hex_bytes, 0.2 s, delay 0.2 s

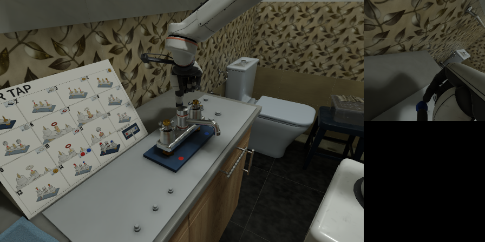R -12 362 737, -1 100 1, 8 -1 100, 8, tips 25 44 155, 25 84 157, 9 62 91, -14 58 81, -31 58 74. Base. Camera 453, -1 52 86, 100 2 0

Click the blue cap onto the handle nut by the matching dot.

77370B7077FB80D666FFF80080080080080080080080D7F680080D7FC7FA80C7FA800800800
